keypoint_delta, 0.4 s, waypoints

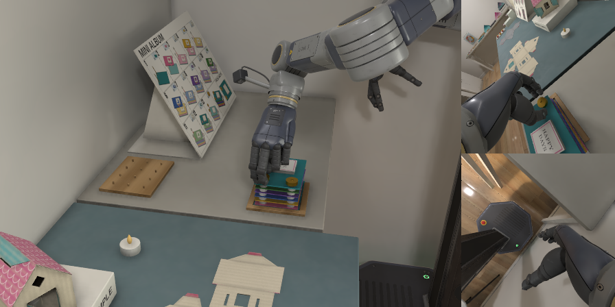R 463 523 1350, 62 76 -18, -76 64 9, 96, tips 15 -12 123, 21 106 124, 4 106 125, -13 107 122, -28 104 102. L 68 526 922, -1 100 -2, 35 2 94, 30, tips 15 -24 124, 24 -69 125, 7 -70 125, -10 -40 66, -22 -39 60. Base. Camera 1401, 0 46 89, 100 0 0

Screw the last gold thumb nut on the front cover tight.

R500500500 L497500501482501499522501502t500500500m500500500l500500500 B500500500
